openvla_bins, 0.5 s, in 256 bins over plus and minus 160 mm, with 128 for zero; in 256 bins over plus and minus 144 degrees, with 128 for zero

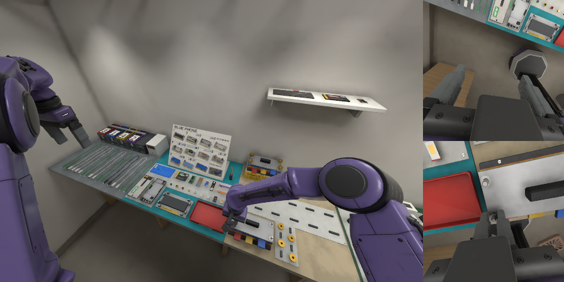R 97 372 649, 0 80 60, 94 21 -28, 15. L -479 2 490, 0 80 60, 98 13 -17, 94. Base. Camera 765, 0 -80 -60

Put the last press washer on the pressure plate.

128 128 128 128 128 128 82 128 128 128 128 128 128 255 128 128 128
